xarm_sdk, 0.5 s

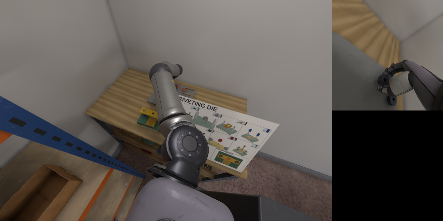R 342 -664 50, 0 0 -100, 95 -32 0, 22, tips 13 21 104, 20 56 105, 5 56 105, -8 34 51. Base. Head -67 55. Camera 78 -70 649, 22 -52 -82, -92 -39 0
arm.set_servo_cartesian([341.7, -663.6, 50.0, -179.9, 0.2, 71.2])
arm.set_gripper_position(233)
arm.move_thumb(12.7, 21.2, 104.2)
arm.move_index(20.1, 56.1, 105.2)
arm.move_middle(5.0, 55.8, 104.8)
arm.move_ring(-8.2, 33.7, 50.9)
base.move(0.0, 0.0, 0.0)
head.move(-67.2, 55.3)

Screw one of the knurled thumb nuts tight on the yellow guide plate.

arm.set_servo_cartesian([324.2, -618.5, 82.1, -179.9, 0.3, 93.4])
arm.set_gripper_position(69)
arm.move_thumb(14.2, 37.8, 99.7)
arm.move_index(18.9, 46.2, 103.2)
arm.move_middle(4.9, 50.4, 102.8)
arm.move_ring(-8.2, 34.8, 48.0)
base.move(0.1, -0.1, 0.0)
